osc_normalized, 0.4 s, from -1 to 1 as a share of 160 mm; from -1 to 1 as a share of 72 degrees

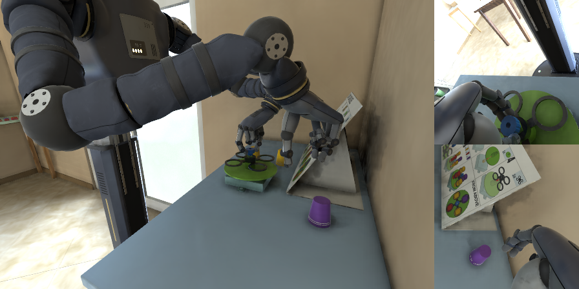R 601 -86 183, 0 1 -100, 64 77 1, 60, tips 15 10 124, 24 84 125, 6 84 125, -10 40 66, -21 39 59. L 420 115 113, 0 0 -100, 73 69 0, 23, tips 15 -27 124, 23 -65 125, 6 -66 125, -10 -42 57, -22 -42 52. Base. Camera 634 -495 336, -46 83 -30, 88 47 -4

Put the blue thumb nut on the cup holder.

[0.000, 0.000, 0.000, 0.000, 0.000, 0.000, -0.25, 0.000, 0.000, 0.000, 0.000, 0.000, 0.000, 0.000, 0.000, 0.000, 0.000, 0.000, 0.000, 0.000, 0.000, 0.000, -0.001, -0.006, -0.001, -0.006, 0.001, -0.607, 0.83, 0.003, -0.024, -0.006, 0.000, 0.000, 0.000, -0.003, 0.011, -0.002, -0.006, -0.006, -0.006, -0.001, 0.002, -0.007, 0.000, 0.000, 0.000]
